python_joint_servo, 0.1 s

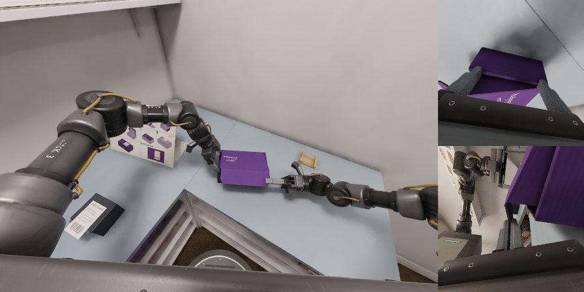R joints 57 54 -112 91 22 51 -55, 440 -186 105, 2 100 0, 38 -1 -93, 2. L joints 87 15 -108 84 -50 8 69, 555 31 86, -1 -39 -92, 100 -2 0, 110. Torso joints 768. Base. Head 3 48. Camera 125 4 662, 67 3 -74, 5 -100 0
right.servo_j([1.003, 0.939, -1.949, 1.597, 0.386, 0.898, -0.953])
right.gripper.move(0.002)
left.servo_j([1.520, 0.266, -1.883, 1.459, -0.874, 0.141, 1.198])
left.gripper.move(0.110)
torso.move(0.768)
base.move(0.000, 0.000, 0.000)
head.move(0.052, 0.838)

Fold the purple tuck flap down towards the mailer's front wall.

right.servo_j([1.025, 0.927, -1.963, 1.574, 0.416, 0.909, -1.096])
right.gripper.move(0.000)
left.servo_j([1.504, 0.251, -1.895, 1.435, -0.872, 0.133, 1.192])
torso.move(0.767)
